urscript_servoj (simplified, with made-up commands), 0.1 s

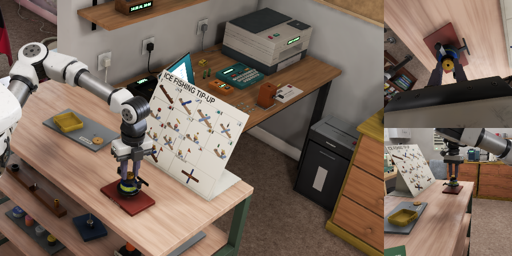R joints -36 111 84 119 69 85 -157, 603 -188 889, 0 0 -100, 95 -30 0, 27. Torso joints 519. Camera -377 -1116 1959, 67 50 -55, 65 -75 13
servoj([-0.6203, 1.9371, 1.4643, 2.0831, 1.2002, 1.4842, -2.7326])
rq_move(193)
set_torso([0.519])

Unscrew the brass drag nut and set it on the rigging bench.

servoj([-0.6228, 1.9379, 1.4580, 2.0799, 1.1964, 1.4900, -2.7204])
rq_move(158)
